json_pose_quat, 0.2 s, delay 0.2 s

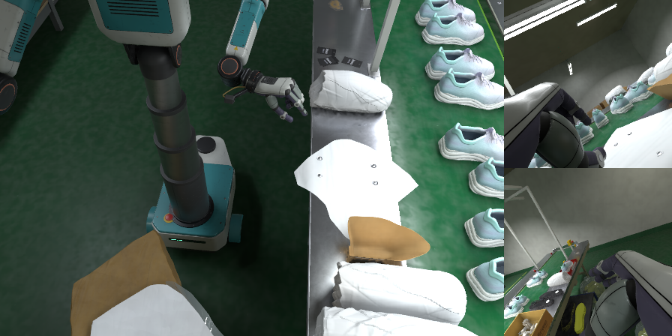R 598 -98 490, 18 87 -46, 98 -18 4, 93, tips 15 -10 122, 21 103 119, 4 105 123, -13 105 119, -28 101 98. L 82 397 140, 30 64 -71, -17 -69 -70, 18, tips 15 -22 122, 15 -73 123, 7 -36 87, -9 -31 79, -18 -33 70. Camera 862 354 919, -60 -6 -80, -10 99 0
{"right": {"position": [0.598, -0.098, 0.490], "rotation": [0.319, -0.647, -0.557, -0.411], "gripper": 0.093, "thumb": [0.015, -0.010, 0.122], "index": [0.021, 0.103, 0.119], "middle": [0.004, 0.105, 0.123], "ring": [-0.013, 0.105, 0.119], "little": [-0.028, 0.101, 0.098]}, "left": {"position": [0.082, 0.397, 0.140], "rotation": [0.367, -0.913, 0.137, -0.110], "gripper": 0.018, "thumb": [0.015, -0.022, 0.122], "index": [0.015, -0.073, 0.123], "middle": [0.007, -0.036, 0.087], "ring": [-0.009, -0.031, 0.079], "little": [-0.018, -0.033, 0.070]}}

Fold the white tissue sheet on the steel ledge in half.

{"right": {"position": [0.598, -0.098, 0.489]}, "left": {"position": [0.104, 0.389, 0.097], "rotation": [0.410, -0.888, 0.170, -0.121], "middle": [0.006, -0.036, 0.087], "ring": [-0.009, -0.031, 0.078], "little": [-0.018, -0.033, 0.071]}}
